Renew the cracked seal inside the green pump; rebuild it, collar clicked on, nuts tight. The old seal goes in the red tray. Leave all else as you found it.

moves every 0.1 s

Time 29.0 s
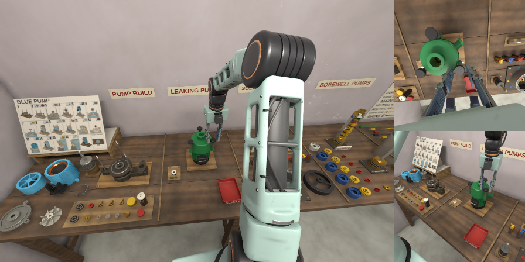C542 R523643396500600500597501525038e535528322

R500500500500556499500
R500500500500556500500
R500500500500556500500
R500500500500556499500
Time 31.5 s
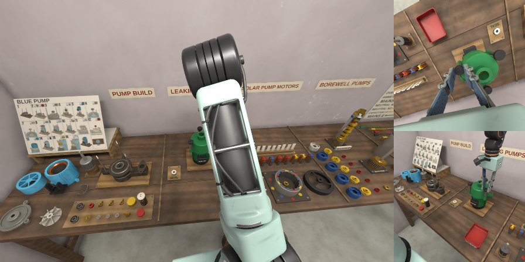C542 R523643396500600500400500499026e509529321

R500500500500452500500
R500500500500443500500
R500500500500443500500
R500500500500443500500
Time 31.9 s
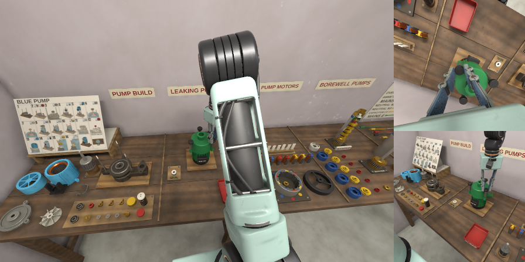C542 R523643396500600500435500424026e515528321

R500500500500443501500
R499500500499443501500
R499500499499443501500
R499500499499443501500
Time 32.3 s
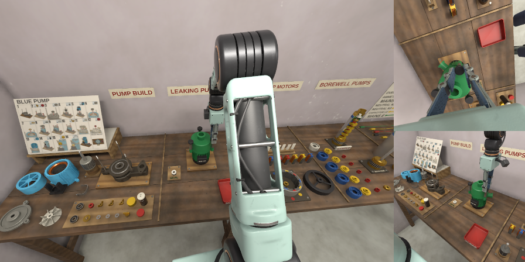C542 R523643396500600500517500401026e521527321

R499500499499443501500
R499500499499444501500
R499500499499443501500
R499500499499443500500
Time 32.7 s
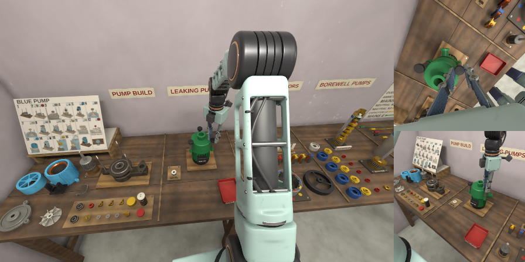C542 R523643396500600500586500448026e528527321

R499500499499443500500
R499500499499443500500
R499500499499442500500
R499500499499443501500
